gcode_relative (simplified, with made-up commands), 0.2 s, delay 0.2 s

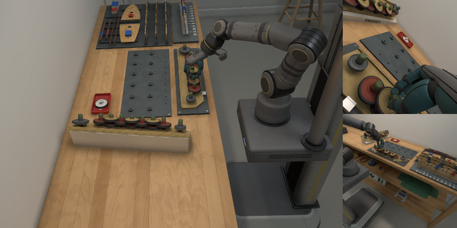R 363 -79 887, 0 0 -100, 100 2 0, 8, tips 13 28 105, 20 48 106, 5 49 106. Base. Camera 427 983 1673, 2 -73 -68, -100 0 -4

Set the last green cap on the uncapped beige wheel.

G91 G1 X0.0 Y0.0 Z0.0 A0.0 B0.0 C0.0 S0.0
